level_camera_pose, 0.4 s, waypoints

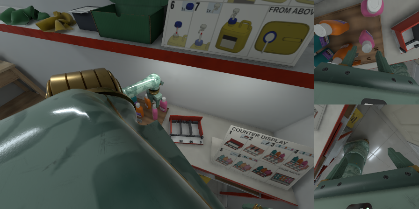R 399 603 -113, 0 100 0, 55 0 -84, 110. L -20 592 482, 0 100 0, 65 0 -76, 52. Base. Head 57 51. Camera 790, 0 78 62, 100 0 0
R600651222500600500555500416110 L495648371500600500565500424052 B500500500 E500500

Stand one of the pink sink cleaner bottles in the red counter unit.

L495656371
